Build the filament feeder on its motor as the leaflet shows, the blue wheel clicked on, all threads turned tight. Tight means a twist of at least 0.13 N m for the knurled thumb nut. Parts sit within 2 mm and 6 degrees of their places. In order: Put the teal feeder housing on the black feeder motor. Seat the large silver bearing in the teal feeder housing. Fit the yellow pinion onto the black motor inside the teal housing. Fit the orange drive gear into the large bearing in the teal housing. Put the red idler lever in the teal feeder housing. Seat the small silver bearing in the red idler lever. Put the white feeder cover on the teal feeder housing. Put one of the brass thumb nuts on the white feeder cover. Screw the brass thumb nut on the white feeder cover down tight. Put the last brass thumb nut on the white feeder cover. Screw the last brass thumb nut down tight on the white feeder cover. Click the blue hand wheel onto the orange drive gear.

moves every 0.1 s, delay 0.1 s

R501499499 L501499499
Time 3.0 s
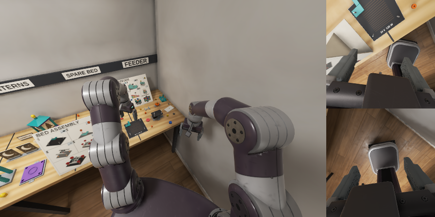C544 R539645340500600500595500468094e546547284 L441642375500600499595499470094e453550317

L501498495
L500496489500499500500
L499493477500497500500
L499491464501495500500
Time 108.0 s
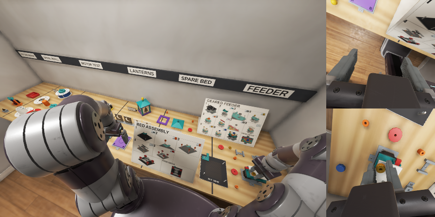C544 R626674296500600500463500593024e593560273 L438632326500600500600500491094e461536274

R500499499500499500500
R500500499
hold
R499499500500502500476
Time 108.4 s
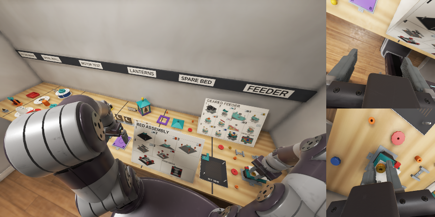C544 R626674296500600500460500591024e593560273 L438632326500600500600500491094e461536274

R499499500500511500500
R499499500500523500500
R499499500500538500500
R499499500500550500500
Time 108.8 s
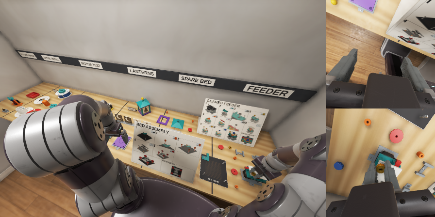C544 R626674296499600500484500599018e593560273 L438632326500600501600500491094e461536274

R499499500500555500500
R499499500500556500500
R499499500500557500500
R499499500500557500500
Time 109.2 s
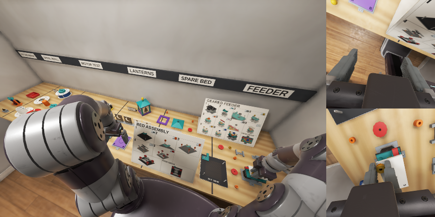C544 R626675296499600500563500578018e593560273 L438632326500600501600500491094e461536274

R499499500500557500500
R499499500500556500500
R499499500500556500500
R499499500500556500500
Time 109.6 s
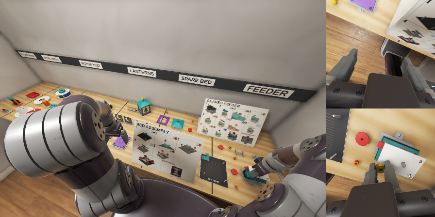C544 R626675296500600500600500501018e593560273 L438632326500600501600500491094e461536274

R499499500500556500500
R499499500500556500500
R500499500500556500500
R500499500500556500500
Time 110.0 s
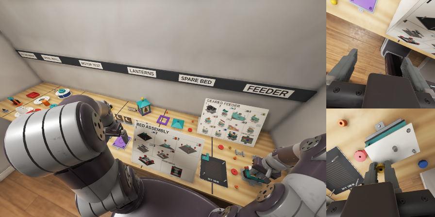C544 R626675296500600500566500425018e593560273 L438632326500600501600500491094e461536274

R500499500500557500500
R500499500500557500500
R500499500500557500500
R500500500500556500500
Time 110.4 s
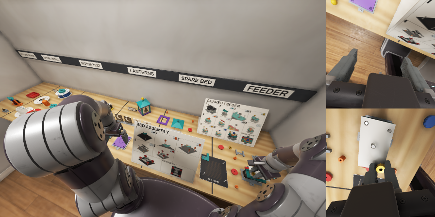C544 R626675296499600500484500401018e593560273 L438632326500600500600500491094e461536274

R500500500500556500500
R500500500500556500500
R500500500500557499500
R500500500500556499500
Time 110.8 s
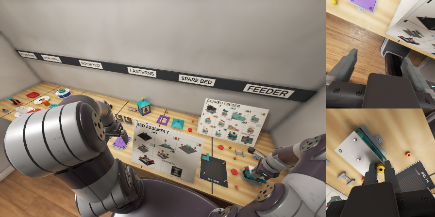C544 R626675296499600500414500449018e593560273 L438632326500600501600500491094e461536274

R499500500500556500500
R499500500500556500500
R499500500500556500500
R499500500500553500500
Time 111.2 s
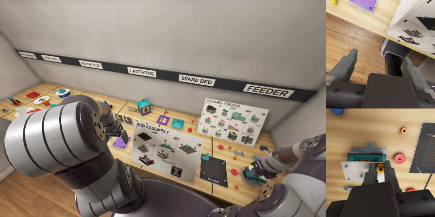C544 R626675296500600500405500532018e593560273 L438632326500600501600500491094e461536274

R499500500500532500500
R499500500500511500500
hold
hold
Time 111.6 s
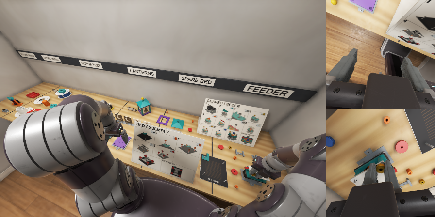C544 R626675296500600500426500567018e593560273 L438632326500600501600500491094e461536274

R499500500500489500510
R499500500500476500506
R500499500500461500500
R500499499500449500500
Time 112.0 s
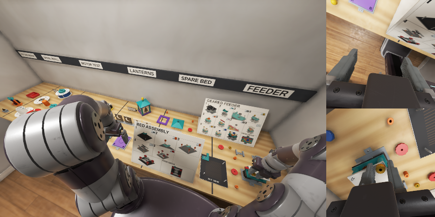C544 R626675296499600500411500546024e593560273 L438632326500600500600500491094e461536274

R500499499501445500500
R500499500501444500500
R499499500500444500500
R499499499500443500500
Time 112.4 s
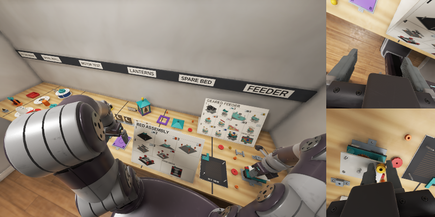C544 R626675297500600500407500463024e593560273 L438632326500600500600500491094e461536274

R500499499500443500500
R500499500500444500500
R499499500500444500500
R499499499500444500500
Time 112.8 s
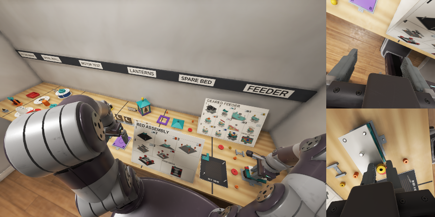C544 R626675296500600500468500405024e593560273 L438632326500600500600500491094e461536274

R500500499500444500500
R500500500500444500500
R499499500500444500500
R499499499500443500500
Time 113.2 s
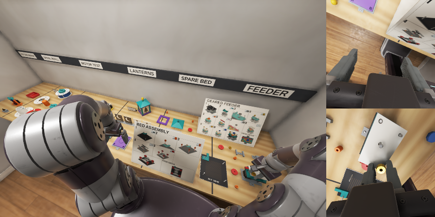C544 R626675297500600500552501415024e593560273 L438632326500600500600500491094e461536274

R500499499500443500500
R500499500500444500500
R500499500500444500500
R499499499500444499500
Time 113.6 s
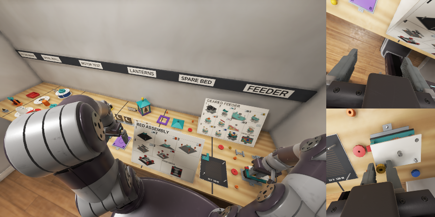C544 R626675297499600500599501485024e593560273 L438632326500600500600500491094e461536274

R499500499500443499500
R499500500500443500500
R500499500500444500500
R500499499500444500500
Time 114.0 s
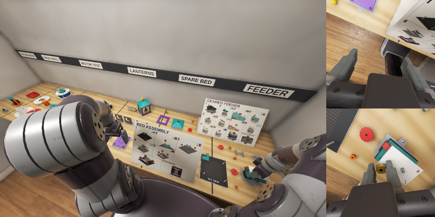C544 R626675297500600500575500566024e593560273 L438632326500600500600500491094e461536274

R500499499500444500500
R500499500500444500500
R499499500500444500500
R499499499500448500500
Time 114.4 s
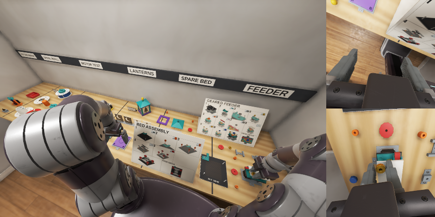C544 R626675297499600500498500600024e593560273 L438632326500600500600500491094e461536274

R499499499500468500500
R500499500501489500500
hold
hold
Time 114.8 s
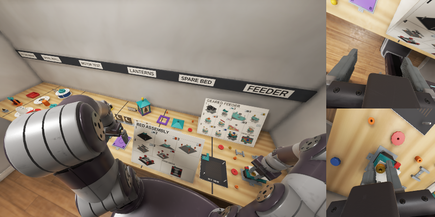C544 R626675297499600500459500591024e593560273 L438632326500600500600500491094e461536274

R499500499500511500476
R499500499500524500500
R499499499500539500500
R499499500500551500500
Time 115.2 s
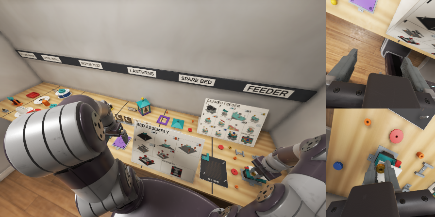C544 R626675296500600500484500599018e593560273 L438632326500600501600500491094e461536274

R499499500500555500500
R499499500500556500500
R499499500500556500500
R499499500500556500500
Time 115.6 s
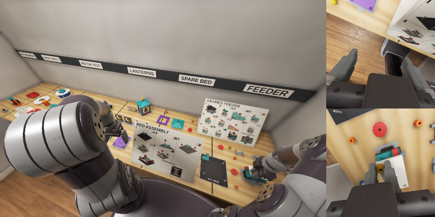C544 R626675296500600501563500577018e593560273 L438632326500600501600500491094e461536274

R499499500500557500500
R499499500500557500500
R499499500500557500500
R499499500500556500500
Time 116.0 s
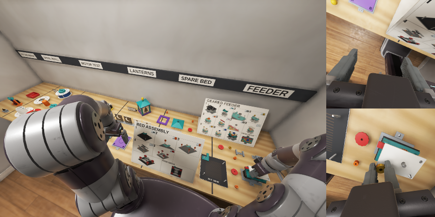C544 R626675296500600500600500501018e593560273 L438632326500600501600500491094e461536274

R499499500500556500500
R499499500500556500500
R500499500500557500500
R500499500500557500500
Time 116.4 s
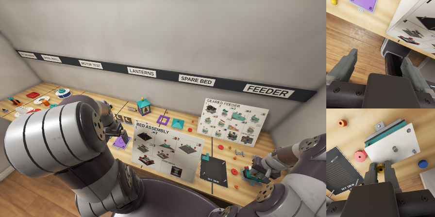C544 R626675296500600500565500424018e593560273 L438632326500600501600500491094e461536274

R500499500501556500500
R500499500501556500500
R500499500500556500500
R500499500500557500500
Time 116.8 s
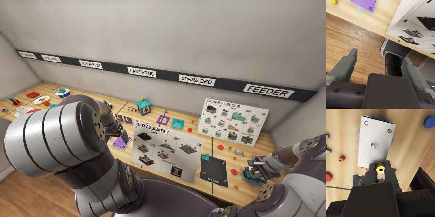C544 R626675296499600500484500401018e593560273 L438632326500600500600500491094e461536274

R500499500500557499500
R500500500500556499500
R500500500500556500500
R500500500500557500500
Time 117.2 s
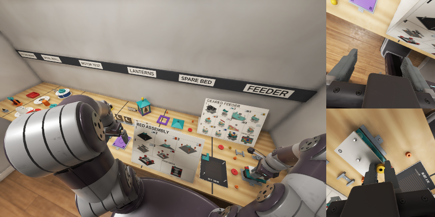C544 R626675296500600500414499448018e593560273 L438632326500600501600500491094e461536274

R499500500500557500500
R499500500500557500500
R499500500500556500500
R499500500500552500500
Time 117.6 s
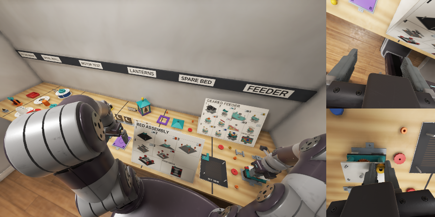C544 R626675296499600500406499533018e593560273 L438632326500600501600500491094e461536274

R499500500500532500500
R499500500500511500500
hold
hold
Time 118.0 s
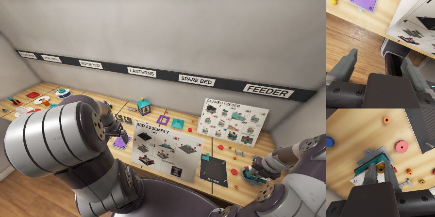C544 R626675296499600500426500567018e593560273 L438632326500600501600500491094e461536274

R499500500500489500510
R499500500500476500506
R500499500500461500500
R500499500500449500500
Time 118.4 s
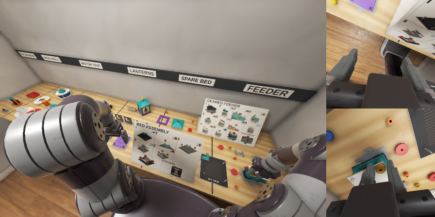C544 R626675296499600500411500545024e593561273 L438632326500600500600500491094e461536274

R500499499500445500500
R500499499501444500500
R499499499501444500500
R499499499500444500500
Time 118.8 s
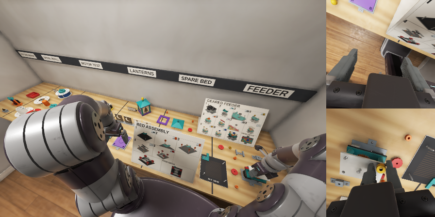C544 R626675296500600500407500464024e593560273 L438632326500600500600500491094e461536274

R500499500500443500500
R500499500500443500500
R499500499500444500500
R499500499500444500500
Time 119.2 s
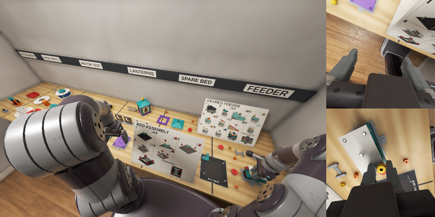C544 R626675296500600500468500405024e593560273 L438632326500600500600500491094e461536274

R500499500500443500500
R500499500500444500500
R499499499500444500500
R499499499500443500500
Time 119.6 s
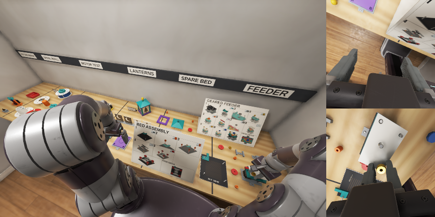C544 R626675296500600500552500414024e593560273 L438632326500600500600500491094e461536274

R500499500500444500500
R500499500500444500500
R499500499500444500500
R499500499500444499500
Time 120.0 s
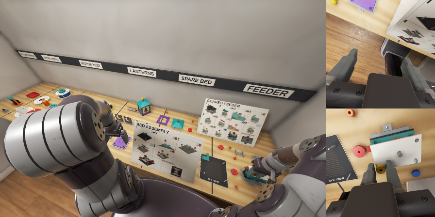C544 R626675296499600500599501485024e593561273 L438632326500600500600500491094e461536274

R500499500500444499500
R500499500500443500500
R499499499500443500500
R499499499500444500500
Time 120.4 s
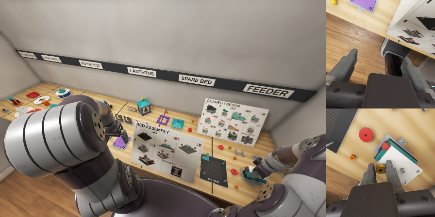C544 R626675296500600500575500566024e593560273 L438632326500600500600500491094e461536274

R499499500500444500500
R500499500500444500500
R500499499500444500500
R500499499500448500500
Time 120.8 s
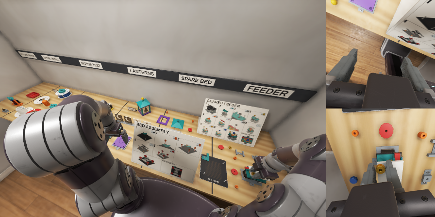C544 R626675296499600500498500600024e593560273 L438632326500600500600500491094e461536274

R499500500500468500500
R499500500500489500500
hold
hold
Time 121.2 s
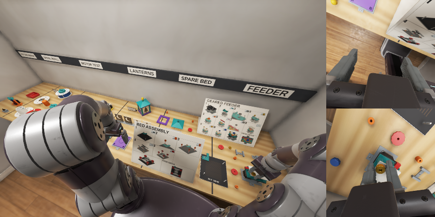C544 R626675296499600500460500591024e593561273 L438632326500600500600500491094e461536274

R500499499501511500476
R500499499501524500500
R499499499500539500500
R499499500500551500500
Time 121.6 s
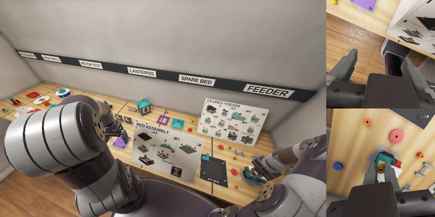C544 R626675296499600500484500599018e593560273 L438632326500600500600500491094e461536274

R499499500500555500500
R499499500500556500500
R499499500500556500500
R499499500500556500500
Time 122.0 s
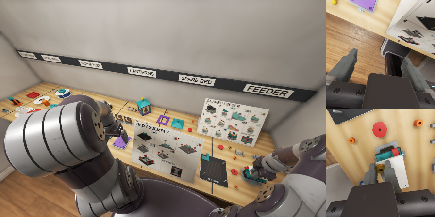C544 R626675296500600500564500577018e593560273 L438632326500600501600500491094e461536274

R499499500500557500500
R499499500500557500500
R499499500500556500500
R499499500500556500500
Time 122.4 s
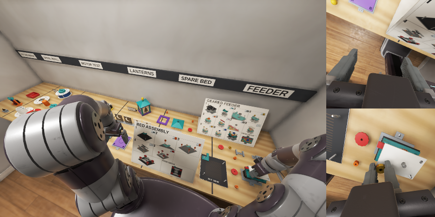C544 R626675296500600500600500501018e593560273 L438632326500600501600500491094e461536274

R499499500500556500500
R500499500500556500500
R500499500500556500500
R500499500500557500500
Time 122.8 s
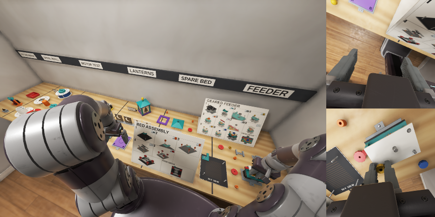C544 R626675296500600500565500424018e593561273 L438632326500600501600500491094e461536274

R500499500500557500500
R500499500500556500500
R500499500500556500500
R500499500500556500500
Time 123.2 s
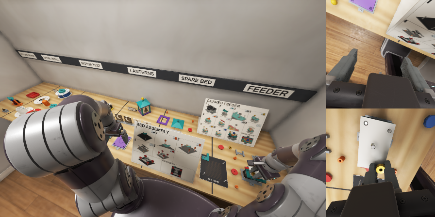C544 R626675296500600500484500401018e593561273 L438632326500600500600500491094e461536274

R500499500500557500500
R500499500500557499500
R500498500500556499500
R500498500500556500500
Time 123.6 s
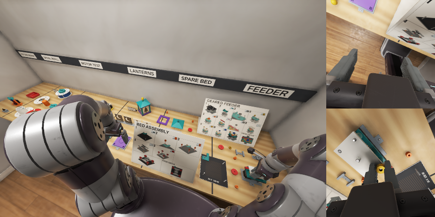C544 R626675296500600500414500449018e593561273 L438632326500600500600500491094e461536274

R500498500500557500500
R500498500500557499500
R499498500500556499500
R499498500500552500500e502497501 Le500501500
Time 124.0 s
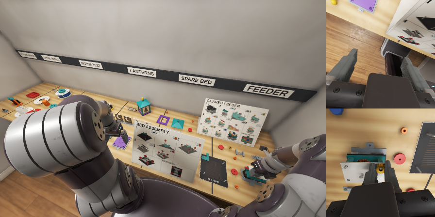C544 R626675296499600500405500533018e593561273 L438632326500600500600500491094e461536274

R499498500500533500500
hold
hold
hold
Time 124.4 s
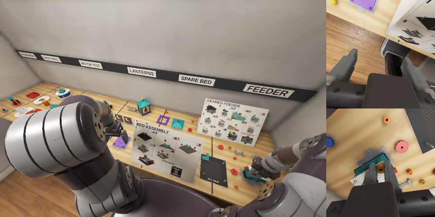C544 R626675296499600500425500567018e593560274 L438632326500600500600500491094e461536274

R499498500500490500510
R499498500500477500506
R499499499500463500500
R499500499500452500500
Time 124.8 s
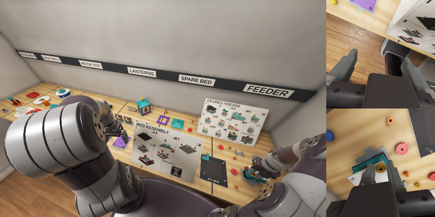C544 R626675297500600500411500546024e593560274 L438632326500600500600500491094e461536273

R500499499500448500500
R500499499500447500500
R499499500500446500500
R499499500500446500500
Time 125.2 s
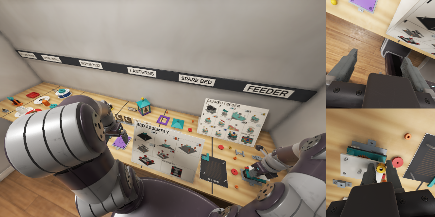C544 R626675296500600500405500469024e593560274 L438632326500600500600500491094e461536274

R500499499500446500500
R500500499500447501500
R499500500500447501500
R499499500500447500500
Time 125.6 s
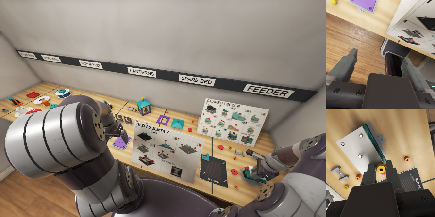C544 R626675296500600500459500409024e594560274 L438632326500600500600500491094e461536274

R499499499500446500500
R499499499500446500500
R500499499500446500500
R500499500500447500500
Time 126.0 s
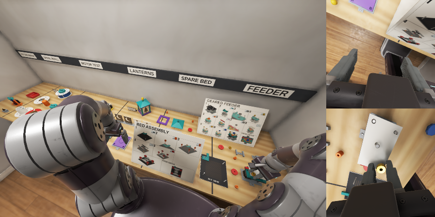C544 R626675296500600500540500408024e593560273 L438632326500600500600500491094e461536273

R500499500500447500500
R499499500500446500500
R499499499500446500500
R500499499500447500500
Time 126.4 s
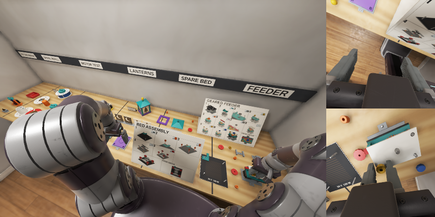C544 R626675296500600500595500467024e593560273 L438632326500600500600500491094e461536273

R500499499500447500500
R499500500500447500500
R499500500500447500500
R500499499500446500500
